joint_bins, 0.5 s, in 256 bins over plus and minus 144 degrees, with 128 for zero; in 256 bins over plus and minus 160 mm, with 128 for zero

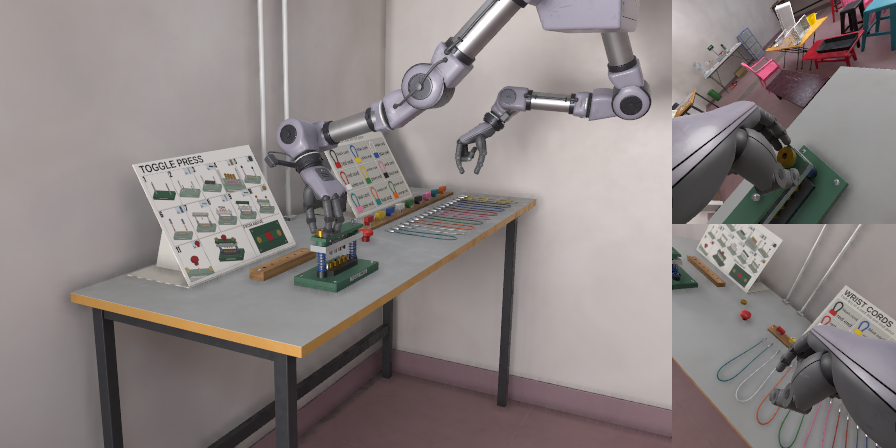R joints -23 22 119 31 -58 -5, 353 -298 183, -3 13 -99, 96 26 0, 13, tips 15 27 125, 22 67 126, 5 43 74, -11 40 66, -27 38 59. L joints 36 1 35 -12 -106 160, 464 347 128, 1 0 -100, 94 -34 1, 35, tips 15 -22 124, 23 -72 125, 5 -72 125, -11 -40 66, -27 -38 59. Torso joints 674. Base. Camera -315 1648 496, 48 -85 -23, -87 -49 0

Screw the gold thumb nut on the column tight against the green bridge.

128 128 128 128 128 128 36 128 128 128 128 128 128 128 128 128 128 128 128 128 128 128 129 128 126 129 128 129 93 128 128 128 128 128 128 128 129 128 128 128 128 128 128 128 128 128 128 128
